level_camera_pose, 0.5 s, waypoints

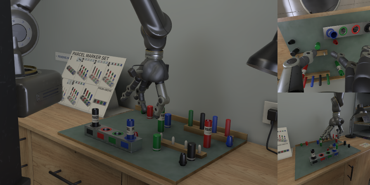R 46 323 1126, -4 100 5, -61 -6 79, 43, tips 0 -34 176, 30 120 162, 0 32 178, -30 120 162. Base. Camera 480, 0 23 97, 100 -2 0
R512581531496600505439494579043t500500500i500500500m500500500r500500500 B500500500

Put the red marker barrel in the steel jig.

R561584536497600504440495580044t500499500i500505496m500501500r500505496
